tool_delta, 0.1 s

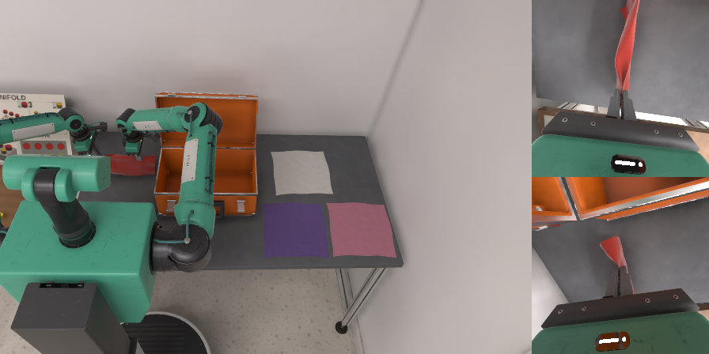R -422 1211 1078, 0 100 6, 2 6 -100, 2. L -584 1209 1072, 21 98 6, 2 6 -100, 4. Base. Camera 1329, 6 77 64, 100 -8 0

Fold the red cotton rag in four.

R495516509507500500498 L492516509507500501502 B500500500
